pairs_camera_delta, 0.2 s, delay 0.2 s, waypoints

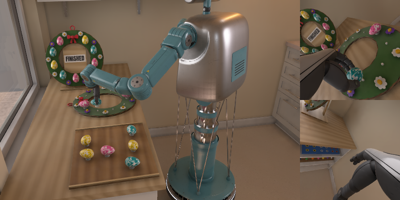R 130 -341 1851, 1 90 45, -77 -28 58, 96, tips 15 -12 123, 21 106 124, 4 106 125. L -293 0 1441, 1 90 44, 18 43 -88, 32, tips 15 -21 124, 25 -69 126, 7 -69 125. Base. Camera 719, -1 -90 -44

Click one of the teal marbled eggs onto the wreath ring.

R: position x=+0 y=-1 z=+0 | L: position x=+0 y=+1 z=+1 rotation rx=+0.1 ry=-0.5 rz=-0.2 grip=-15 thumb thumb_x=+3 thumb_y=-28 thumb_z=-9 index index_x=-2 index_y=+15 index_z=-4 middle middle_x=-1 middle_y=+14 middle_z=-5 | base forward=+0 left=+0 turn_left=+0.0
